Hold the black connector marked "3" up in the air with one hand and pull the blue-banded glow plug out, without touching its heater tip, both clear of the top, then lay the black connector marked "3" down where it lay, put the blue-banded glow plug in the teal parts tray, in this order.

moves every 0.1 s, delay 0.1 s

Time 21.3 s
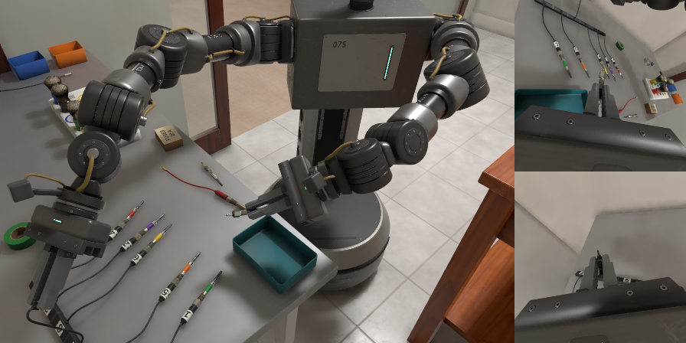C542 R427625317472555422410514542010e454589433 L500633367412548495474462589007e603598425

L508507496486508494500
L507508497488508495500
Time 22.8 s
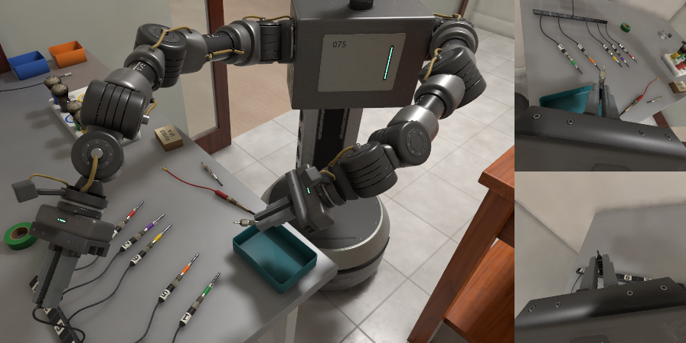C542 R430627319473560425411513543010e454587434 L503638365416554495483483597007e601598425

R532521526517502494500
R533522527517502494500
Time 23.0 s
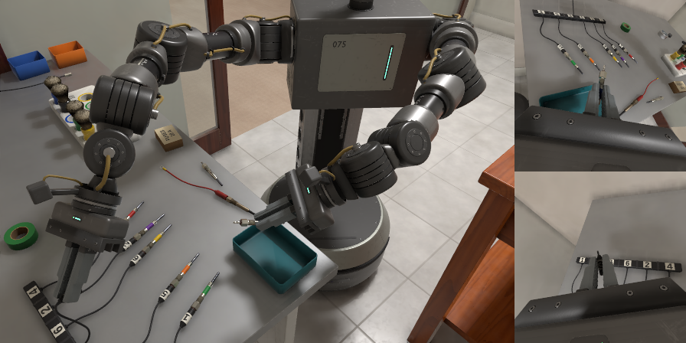C542 R435630323474566430412513545010e454587434 L503638365416554495483483597007e601598425

R530522527517503494500
R526523526518503493500
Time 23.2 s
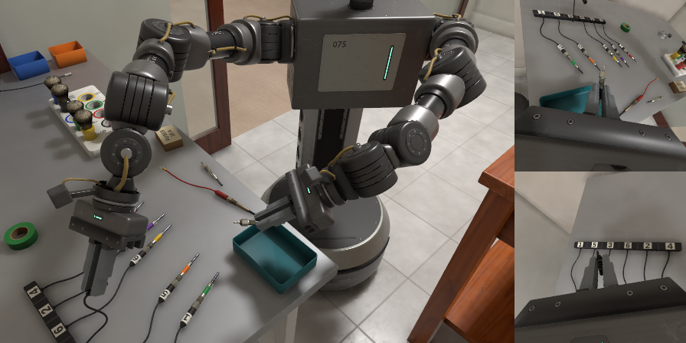C542 R444636330476577441413510548010e458585432 L503638365416554495483483597007e601598425

R522523525518502493500
R518524524518502494500e526501485
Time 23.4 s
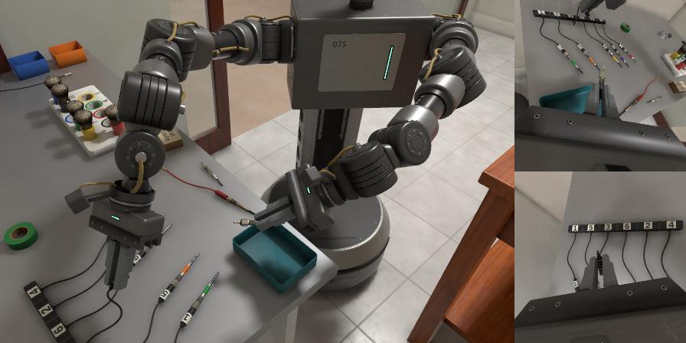C542 R449641336480585452415508551010e463585429 L503638365416554495483483597007e601598425

R514524523518502494500
R514523523517502494500
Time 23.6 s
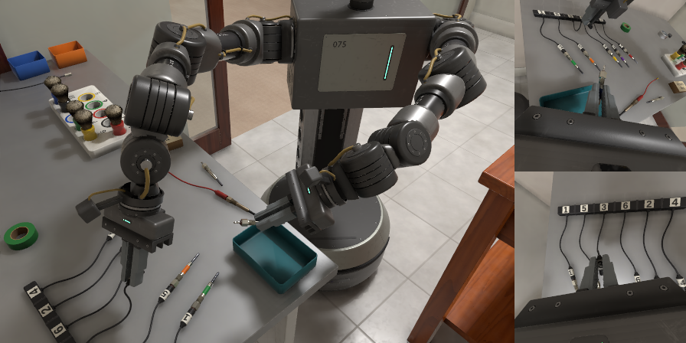C542 R451645340482590461415506553010e465585428 L503638365416554495483483597007e601598425

R513521520514502495500e531513483
R510518516511502496500e526511487
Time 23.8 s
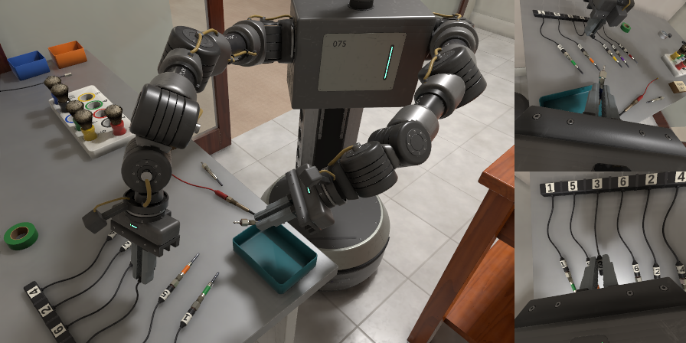C542 R455651345487596475417503555010e475589422 L503638365416554494483483597007e601598425

R506513510507501497500e513506494
R503510505e499501500
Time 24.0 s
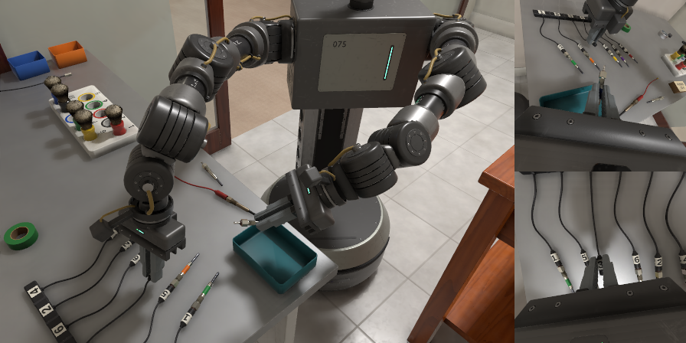C542 R457654348489598482417501556010e478590420 L503638365416554495483483597007e601598425

R502508503e493500502
R501507502500500500500e490499504
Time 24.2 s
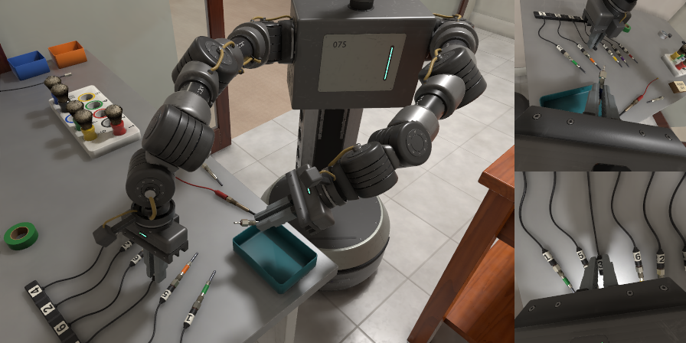C542 R457656349489598484417501556010e478590421 L503638365416554495483483597007e601598425

R500507502498500502500
R500504501495500504500
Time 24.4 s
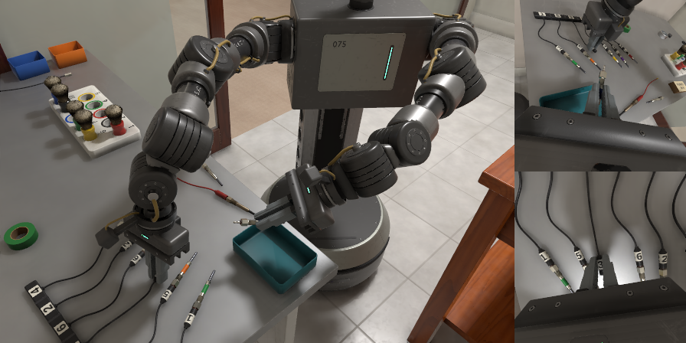C542 R457658349489598483417500556010e473590422 L503638365416554495483483597007e601598425

R500501499490500506500
R501500498487500508500
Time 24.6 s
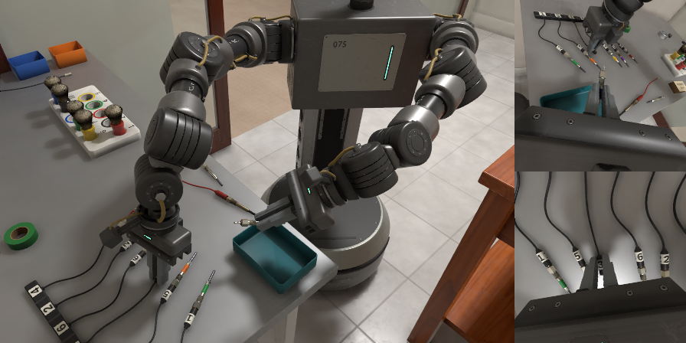C542 R457659349485597479417500556010e466588426 L503638365416554495483483597007e601598425

R502499499489500507500
R502500500492500505518e483503509
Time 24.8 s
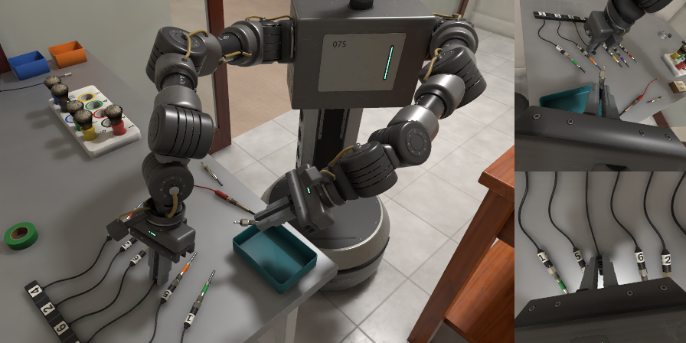C542 R457659349480594471417500556010e462588428 L503638365416554495483483597007e601598425

hold
hold
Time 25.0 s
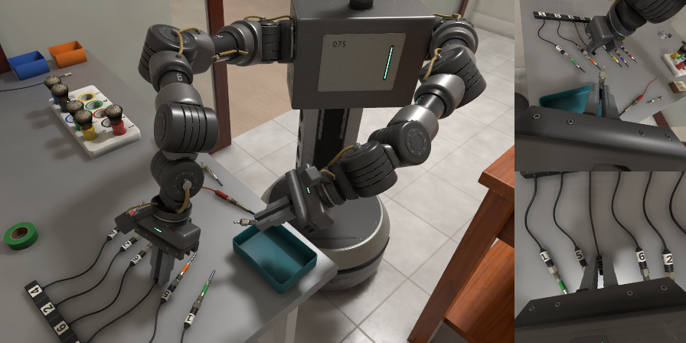C542 R458659349476591465417500556011e458589431 L503638365416554495483483597007e601598425

R500500500
hold
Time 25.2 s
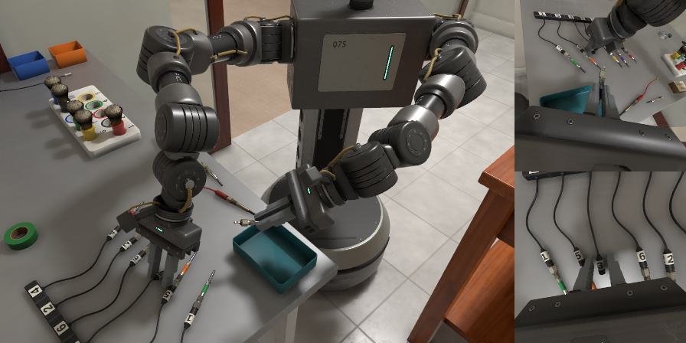C542 R458659349476591465418500557028e458589431 L503638365416554494483483597007e601598425

hold
hold
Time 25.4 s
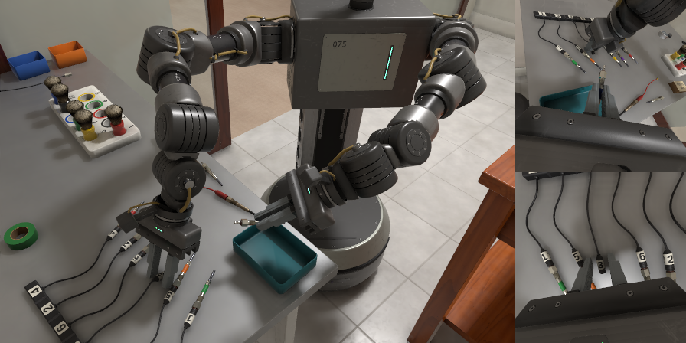C542 R458659349476591465417500556028e458589431 L503638365416554495483483597007e601598425

hold
hold
